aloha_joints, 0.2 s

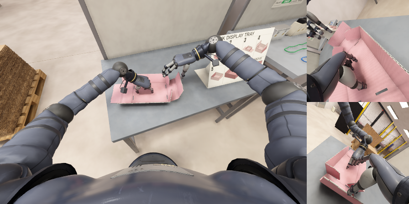R joints 70 41 -67 77 124 -72 -71, 555 -124 143, -2 31 -95, -12 94 31, 96, tips 15 -10 124, 24 103 125, 6 104 125, -10 40 66, -21 39 60. L joints 51 28 -58 88 76 -66 -48, 544 42 17, 15 0 -99, 0 100 0, 53, tips 14 -1 125, 16 -94 126, 6 -44 74, -10 -40 66, -21 -39 59. Torso joints 654. Base. Camera 117 -3 553, 55 -1 -84, -2 -100 0
[0.898, 0.484, -1.010, 1.533, 1.319, -1.156, -0.834, 0.55, 0.014, -0.001, 0.125, 0.016, -0.094, 0.126, 0.006, -0.044, 0.074, -0.010, -0.040, 0.066, -0.021, -0.039, 0.059, 1.216, 0.721, -1.170, 1.347, 2.167, -1.264, -1.244, 1.00, 0.015, -0.010, 0.124, 0.024, 0.103, 0.125, 0.006, 0.104, 0.125, -0.010, 0.040, 0.066, -0.021, 0.039, 0.060, 0.654, 0.000, 0.000, 0.000]

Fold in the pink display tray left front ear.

[0.911, 0.507, -0.999, 1.563, 1.322, -1.190, -0.784, 0.50, 0.017, -0.001, 0.125, 0.019, -0.085, 0.127, 0.006, -0.044, 0.074, -0.010, -0.040, 0.066, -0.021, -0.039, 0.060, 1.222, 0.733, -1.187, 1.421, 2.107, -1.186, -1.175, 0.99, 0.015, -0.004, 0.125, 0.024, 0.101, 0.126, 0.006, 0.102, 0.125, -0.010, 0.040, 0.065, -0.021, 0.039, 0.059, 0.654, 0.000, 0.000, 0.001]
